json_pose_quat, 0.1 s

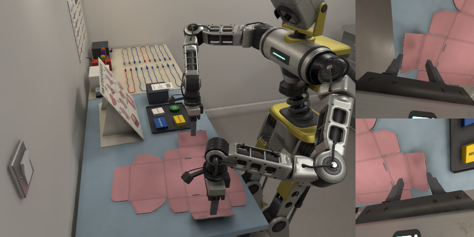R 403 -124 76, 4 6 -100, -13 -99 -6, 60. L 475 282 75, 1 -7 -100, -23 -97 6, 60. Base. Camera 744 890 789, -23 -82 -52, -96 29 -3
{"right": {"position": [0.403, -0.124, 0.076], "rotation": [0.029, -0.997, 0.065, -0.018], "gripper": 0.060}, "left": {"position": [0.475, 0.282, 0.075], "rotation": [0.033, 0.993, -0.114, 0.010], "gripper": 0.060}, "base": [0.000, 0.000, 0.000]}

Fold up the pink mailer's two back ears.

{"right": {"position": [0.445, -0.116, 0.077], "rotation": [0.032, -0.998, 0.048, -0.002]}, "left": {"position": [0.512, 0.260, 0.076], "rotation": [0.027, 0.991, -0.131, -0.002]}}
